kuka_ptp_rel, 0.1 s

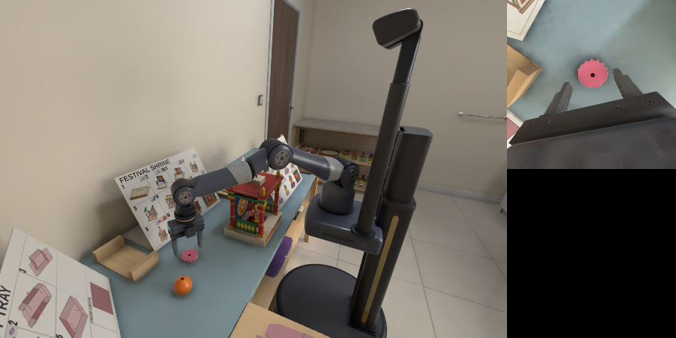R joints -49 75 25 0 80 80, 498 511 45, 1 1 -100, -50 -86 -1, 76. Torso joints 477. Base. Camera 32 1024 632, 37 -84 -39, -91 -41 3

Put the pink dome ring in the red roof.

PTP_REL {A1 0.00, A2 0.29, A3 0.50, A4 0.00, A5 -0.80, A6 0.00}
